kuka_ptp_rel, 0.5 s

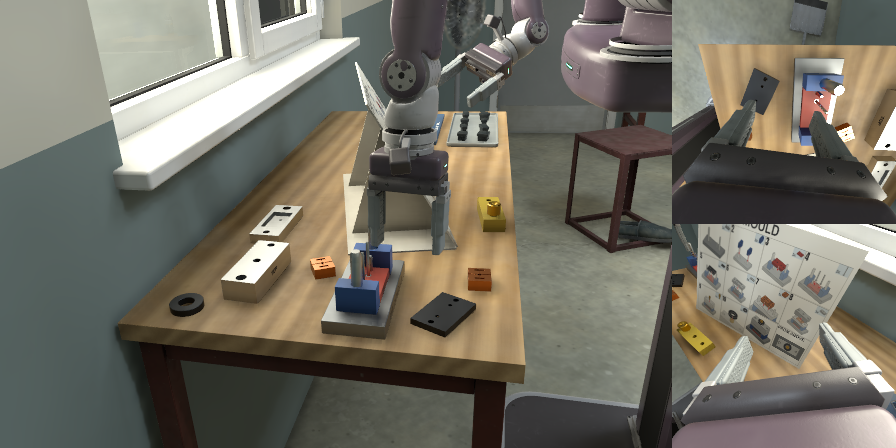R joints 51 35 44 117 -84 -65 144, 348 -223 201, 68 59 -44, 73 -62 30, 94. L joints 27 47 11 113 -37 7 -90, 369 365 118, 1 9 -100, 99 -16 0, 76. Torso joints 839. Base. Camera 261 1078 471, 26 -87 -41, -97 -26 -6

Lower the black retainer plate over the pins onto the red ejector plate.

R: PTP_REL {A1 0.07, A2 -0.01, A3 0.01, A4 0.02, A5 -0.06, A6 0.00, A7 -0.03}
L: PTP_REL {A1 6.12, A2 2.38, A3 12.05, A4 -7.67, A5 -10.27, A6 -5.47, A7 -9.09}
L: GRIP(81.5)
